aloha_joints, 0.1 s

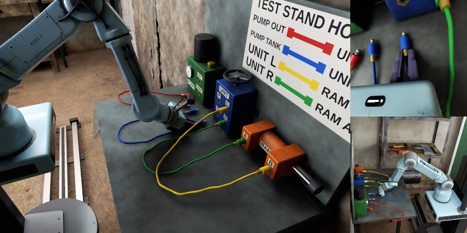R joints 3 52 -18 115 -11 -52 -143, 657 -137 14, 82 -4 -58, -4 -100 0, 9. Torso joints 504. Base. Camera 372 -734 551, 27 75 -60, 93 -36 -2
[0.057, 0.901, -0.306, 2.000, -0.200, -0.907, -2.499, 0.13, 0.504, 0.000, 0.000, 0.000]

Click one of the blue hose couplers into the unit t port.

[0.055, 0.894, -0.308, 2.002, -0.206, -0.899, -2.498, 0.01, 0.504, 0.000, 0.000, 0.000]
